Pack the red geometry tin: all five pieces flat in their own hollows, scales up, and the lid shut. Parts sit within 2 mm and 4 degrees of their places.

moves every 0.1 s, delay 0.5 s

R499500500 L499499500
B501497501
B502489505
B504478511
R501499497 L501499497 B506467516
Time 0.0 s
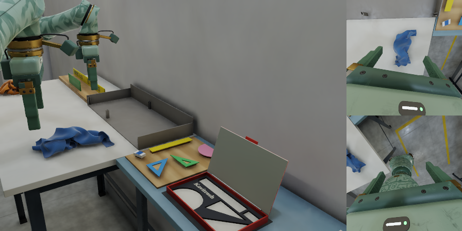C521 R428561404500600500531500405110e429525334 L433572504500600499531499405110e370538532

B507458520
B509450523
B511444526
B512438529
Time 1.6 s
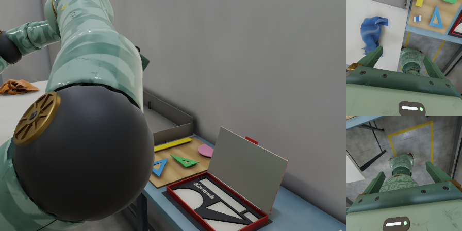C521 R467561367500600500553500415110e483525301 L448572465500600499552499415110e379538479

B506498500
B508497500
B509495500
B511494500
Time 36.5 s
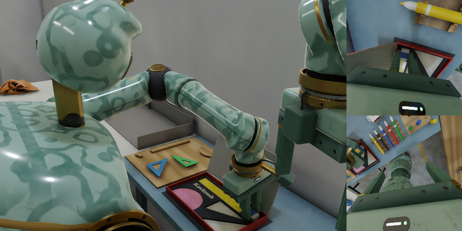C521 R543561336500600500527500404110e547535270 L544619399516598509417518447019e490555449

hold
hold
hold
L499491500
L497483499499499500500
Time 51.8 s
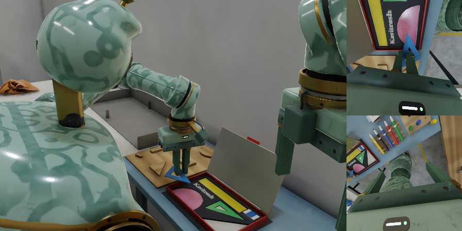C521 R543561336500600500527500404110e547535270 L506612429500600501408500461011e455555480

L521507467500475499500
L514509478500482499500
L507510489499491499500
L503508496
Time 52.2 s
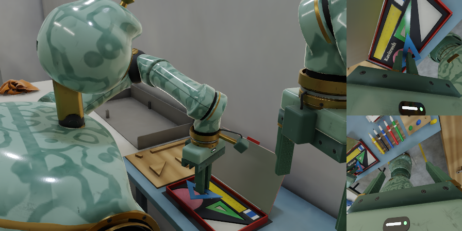C521 R543561336500600500527500404110e547535270 L518612410499600501441500419011e474547465

L500504499499500499500
L499501500
L500500500500500499500
L500500500
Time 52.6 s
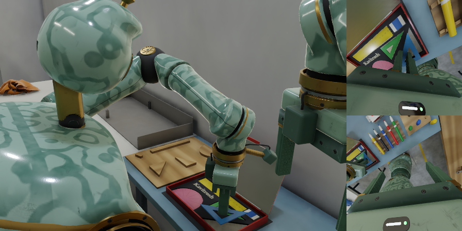C521 R543561335500600500527500404110e547535270 L527615395498600501477501403011e486544450

hold
hold
L499504499
L499508499499500501500
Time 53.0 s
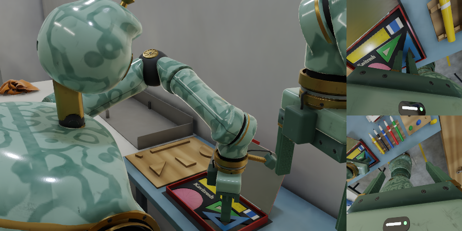C521 R543561336500600500527500404110e547535270 L528617394499600500479500402011e486545450

L499507499
L500504500
L499502500
hold
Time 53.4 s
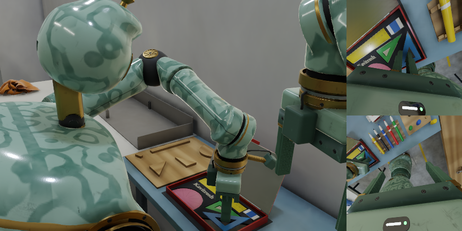C521 R543561336500600500527500404110e547535270 L528617394500600500479500402011e486545450

L500500500
hold
hold
hold
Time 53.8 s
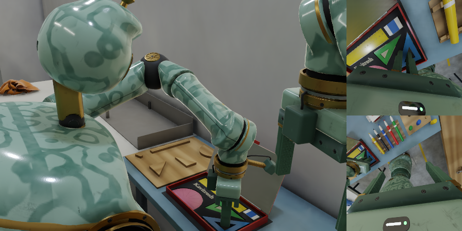C521 R543561336500600500527500404110e547535270 L528620394499600499479499402011e487547450

hold
L499499500500500500504
hold
hold
L500500500
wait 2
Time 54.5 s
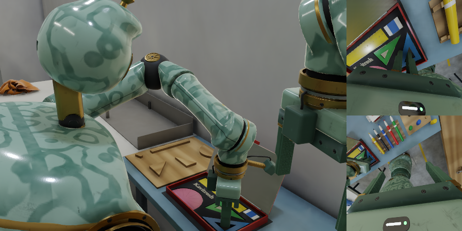C521 R543561336500600500527500404110e547535270 L528621394499600499479499402011e487547450

hold
hold
hold
L499491500
L500481501500499500500
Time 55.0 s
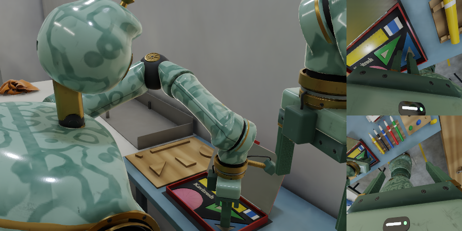C521 R543561336500600500527500404110e547535270 L528621394499600499479499402015e487547450

L502474506500495500500
L504470511500490500537
L506467517500486500500
L509466521500483500500
L510468523501482499500
L510470524501481499500
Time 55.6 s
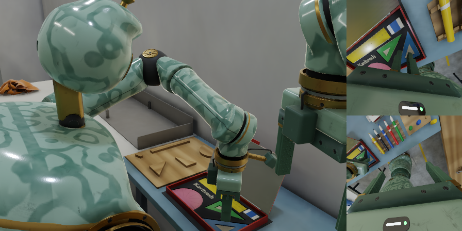C521 R543561336500600500527500404110e547535270 L528615394499600499480499402015e486545450

L511472524500481500500
L512473525500482500500
L514474526500482500500
L515475526501482500500
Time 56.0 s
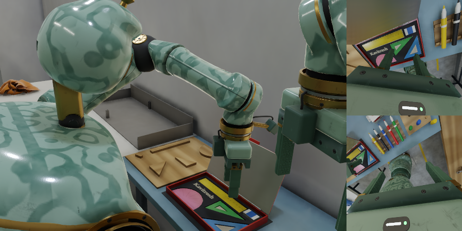C521 R543561336500600500527500404110e547535270 L532601402499600499503499400052e481536452

L516480525501484499500
L517486523501486499500e505507500
L515494518500491499500
L512501512500495500500
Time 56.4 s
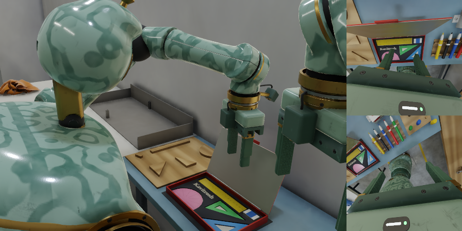C521 R543561336500600500527500404110e547535270 L537589413500600499531499405052e476529452

L506502506e505507500
hold
hold
hold
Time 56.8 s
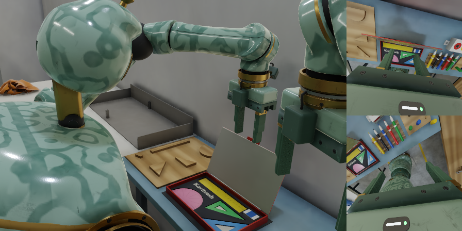C521 R543561336500600500527500404110e547535270 L545581424500600500552500415052e477528450

hold
L500506500500500500497
L501511500
L501510501
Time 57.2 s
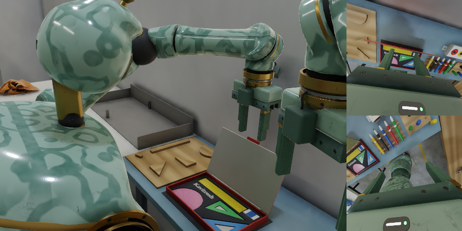C521 R543561336500600500527500404110e547535270 L547582426500600500554500416052e479531450

L500506500
L499503500
hold
hold
L499499499500500500488
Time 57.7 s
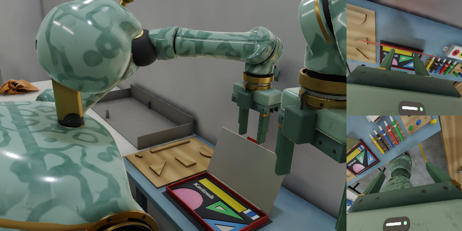C521 R543561336500600500527500404110e547535270 L547585426500600500554500416049e479533451

hold
hold
L500499500500500499495
hold
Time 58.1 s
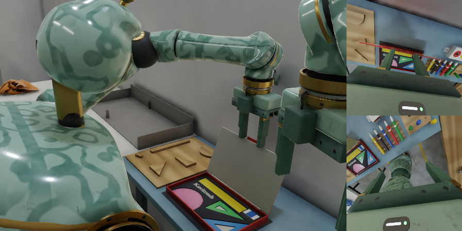C521 R543561336500600500527500404110e547535270 L548587427500600500554500416049e480534451

L499499500500500500500
hold
hold
L494497496
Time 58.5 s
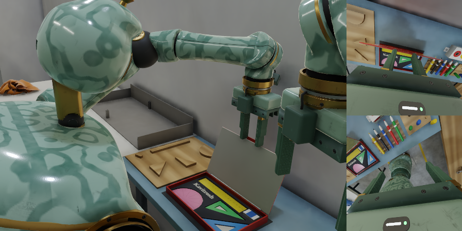C521 R543561336500600500527500404110e547535270 L547587427500600500554500416039e480534451

L487494491
L480493487
L475494484
L472497482
L471500481
L471504481
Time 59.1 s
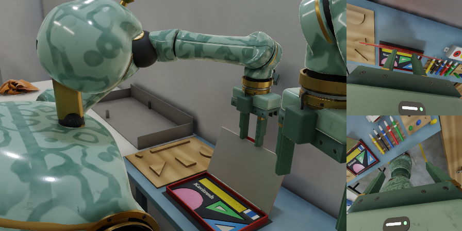C521 R543561336500600500527500404110e547535270 L547586426500600500554500416039e479533452

L471507482
L472511482
L473515483
L475518484
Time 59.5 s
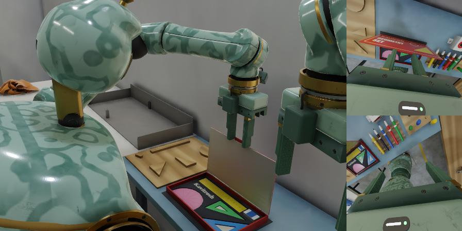C521 R543561336500600500527500404110e547535270 L537584419501600500554500416040e473528455

L477521485
L479524486
L481526488
L484528490
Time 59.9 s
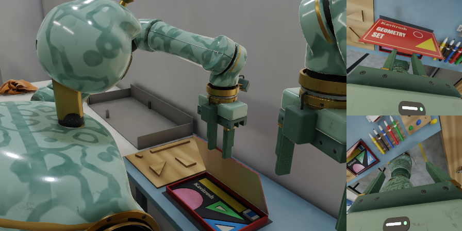C521 R543561336500600500527500404110e547535270 L524587411501600500554500416040e468525457

L486529492
L490529494
L493526496
L496522498
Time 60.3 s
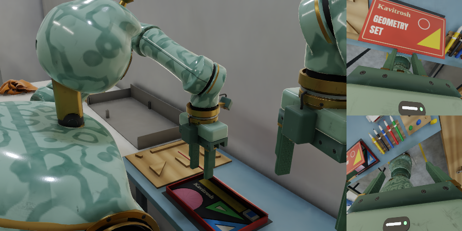C521 R543561336500600500527500404110e547535270 L514597405501600500554500416040e467526458

L497518499
L498513499
L499509499
hold
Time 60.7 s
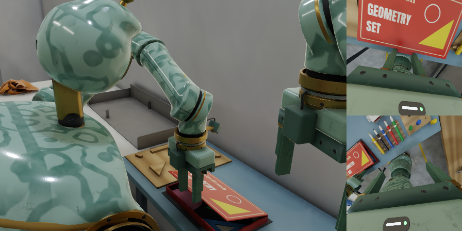C521 R543561336500600500527500404110e547535270 L508609401500600500554500416040e471530458

L499500500
hold
hold
L499500500500500500514
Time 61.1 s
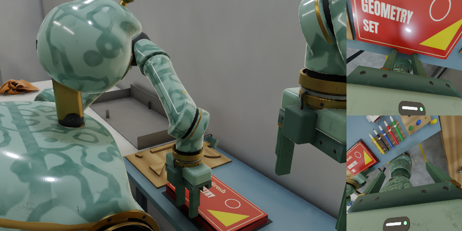C521 R543561336500600500527500404110e547535270 L507618400500600500554500416039e474534458

L499500500500500500512
hold
hold
L500498500500500500528
L499490499
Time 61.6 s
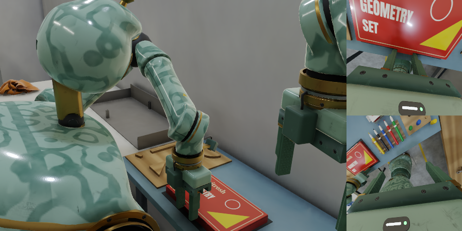C521 R543561336500600500527500404110e547535270 L507619400500600500554500416039e475535458

L498480498
L498467498
L498458499
L498455499
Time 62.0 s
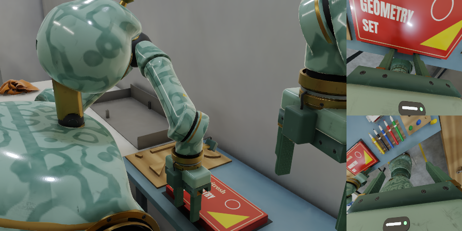C521 R543561336500600500527500404110e547535270 L507619400500600500554500416051e475535458

L498456498
L499464499
L499475500
L499487500
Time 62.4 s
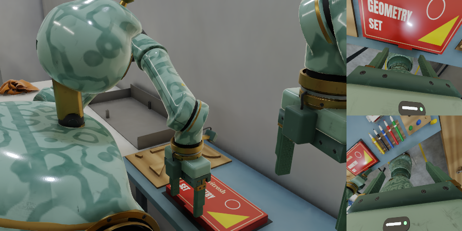C521 R543561336500600500527500404110e547535270 L506610400500600500554500416079e471529458

hold
hold
hold
hold
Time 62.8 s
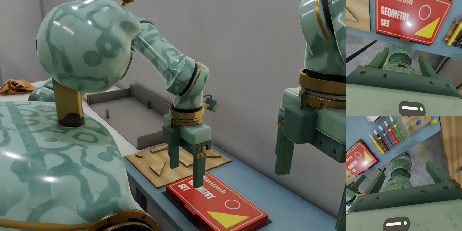C521 R543561336500600500527500404110e547535270 L506592400500600500554500416079e463520456

hold
hold
hold
hold
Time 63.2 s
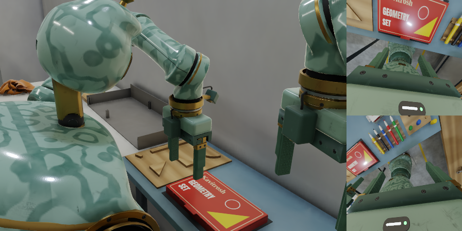C521 R543561336500600500527500404110e547535270 L505589400500600500554500416079e462519455

hold
hold
hold
hold
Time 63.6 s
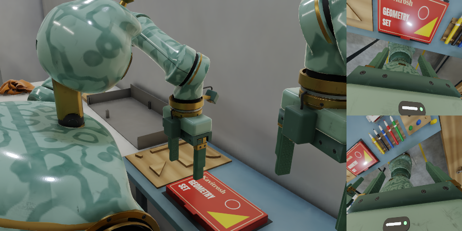C521 R543561336500600500527500404110e547535270 L505589400500600500554500416079e462519455

hold
hold
hold
hold
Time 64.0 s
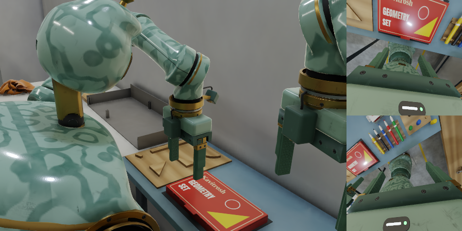C521 R543561336500600500527500404110e547535270 L505589400500600500554500416079e462519455

done
